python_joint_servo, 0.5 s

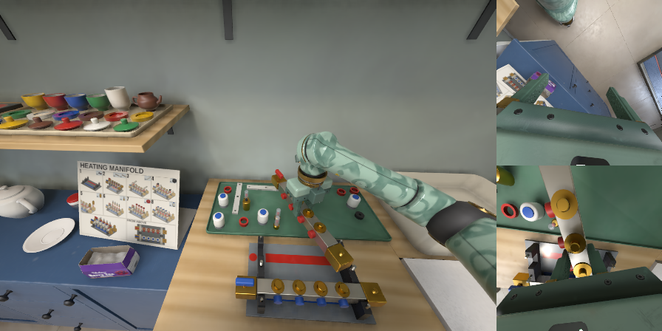R joints 68 41 -58 107 127 -140 -80, 452 -209 1025, -1 -2 -100, 22 -98 2, 32. L joints 88 120 -68 137 -118 121 -173, 205 463 1123, 0 1 -100, -50 87 0, 110. Torso joints 377. Base. Head -6 36. Camera 141 -10 1430, 81 -9 -58, -11 -99 0
right.servo_j([1.183, 0.710, -1.019, 1.876, 2.223, -2.446, -1.400])
right.gripper.move(0.032)
left.servo_j([1.531, 2.087, -1.184, 2.386, -2.057, 2.109, -3.012])
left.gripper.move(0.110)
torso.move(0.377)
base.move(0.000, 0.000, 0.000)
head.move(-0.112, 0.624)

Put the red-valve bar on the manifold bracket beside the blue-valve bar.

right.servo_j([1.147, 0.753, -1.028, 2.126, 2.297, -2.474, -2.007])
right.gripper.move(0.025)
left.servo_j([1.531, 2.089, -1.186, 2.387, -2.057, 2.108, -3.012])
